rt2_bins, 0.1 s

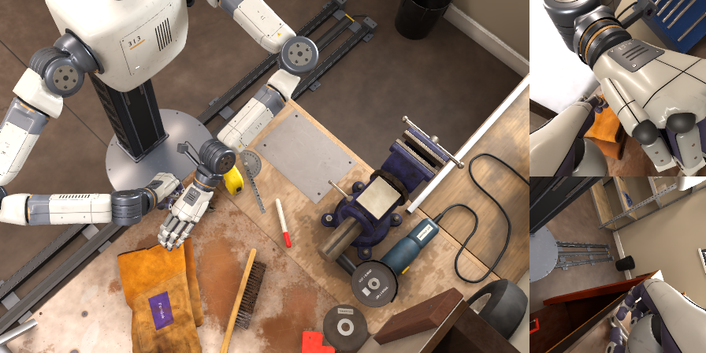R 375 -185 901, 34 23 -91, -50 87 3, 3, tips 17 33 106, 18 59 108, 7 44 63, -10 43 56, -22 42 51. L 464 -224 933, 21 -27 -94, -5 96 -29, 96, tips 15 36 107, 21 -129 107, 4 -130 108, -12 -131 104, -30 -124 85. Base. Camera 843 -421 2329, -22 30 -93, 72 70 5

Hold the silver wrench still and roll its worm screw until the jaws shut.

0 128 128 128 128 128 128 254 128 128 128 128 128 128 128 128 128 128 128 128 128 128 128 125 127 123 128 128 128 0 128 128 128 128 128 128 128 128 128 128 128 128 128 128 128 128 128 128
